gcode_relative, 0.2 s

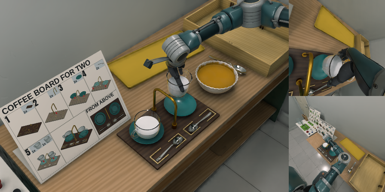R 527 51 148, -33 -7 -94, 75 -62 -22, 93, tips 15 -10 124, 21 99 125, 4 99 126, -13 96 121, -28 105 102. Base. Camera 3 883 1090, 44 -53 -72, -77 -63 -1

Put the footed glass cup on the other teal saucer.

G91 G1 X-8.3 Y-0.4 Z-19.4 A-0.1 B0.3 C-6.7 S78.3
